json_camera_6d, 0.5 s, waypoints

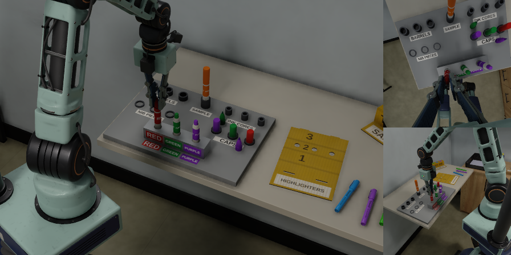R -93 -74 1735, 0 73 68, 89 30 -33, 14. Base. Camera 1270, 0 -74 -67
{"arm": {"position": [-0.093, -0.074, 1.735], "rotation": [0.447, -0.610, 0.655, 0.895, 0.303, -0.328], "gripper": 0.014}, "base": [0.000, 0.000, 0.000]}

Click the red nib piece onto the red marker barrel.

{"arm": {"position": [-0.093, -0.068, 1.741], "rotation": [0.447, -0.609, 0.655, 0.895, 0.303, -0.328], "gripper": 0.028}, "base": [0.000, 0.000, 0.000]}
